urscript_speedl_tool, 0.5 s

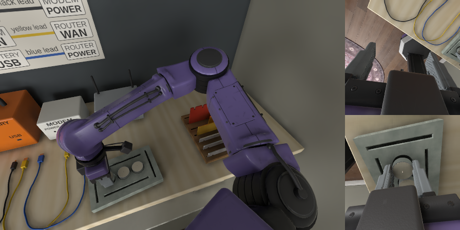R -206 506 222, 0 100 0, -42 0 91, 37. L -529 222 63, 0 100 0, 74 0 67, 94. Base. Head -42 46. Camera 556, 0 72 70, 100 0 0

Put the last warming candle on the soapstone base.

speedl(in_tool([-0.001, 0.003, 0.018, 0.02, 0.01, 0.02]), a=5) # right
rq_move(168) # right
speedl(in_tool([0.000, 0.000, 0.000, 0.00, 0.00, 0.00]), a=5) # left
rq_move(0) # left
set_base([0.000, 0.000, 0.000])
set_head([0.00, 0.00])
